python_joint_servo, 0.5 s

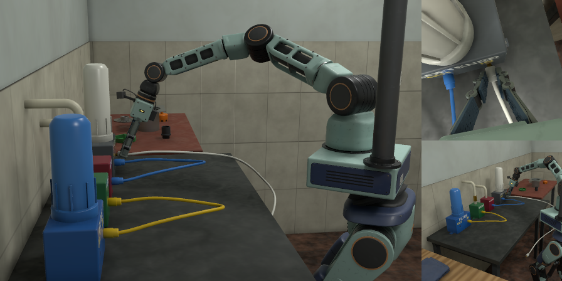R joints 25 67 51 63 -42 48 -16, 758 45 904, 32 23 -92, 57 -82 -1, 19. Torso joints 363. Base. Camera -275 1444 1345, 44 -87 -23, -89 -45 1
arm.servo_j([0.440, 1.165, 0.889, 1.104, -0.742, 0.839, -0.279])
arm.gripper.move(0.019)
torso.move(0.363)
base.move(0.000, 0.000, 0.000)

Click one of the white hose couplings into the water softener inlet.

arm.servo_j([0.418, 1.182, 0.891, 1.065, -0.741, 0.833, -0.285])
arm.gripper.move(0.000)
